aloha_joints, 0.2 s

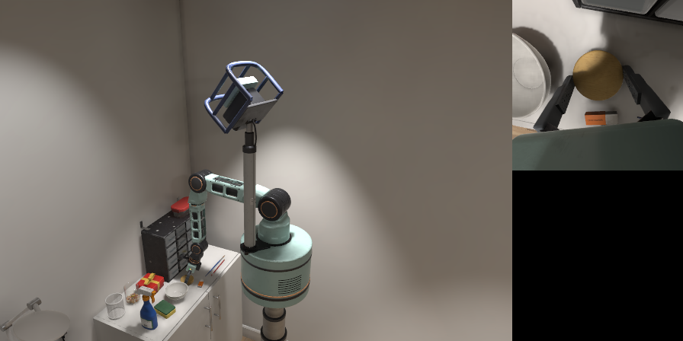R joints -42 79 6 105 -7 -23 -16, 346 388 825, 14 33 -93, 91 -41 -1, 73. Torso joints 410. Camera -1302 590 2107, 87 -33 -36, -35 -94 0
[-0.738, 1.378, 0.100, 1.831, -0.120, -0.402, -0.284, 0.92, 0.410]

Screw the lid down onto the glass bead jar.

[-0.739, 1.365, 0.100, 1.844, -0.118, -0.402, -0.284, 0.79, 0.410]
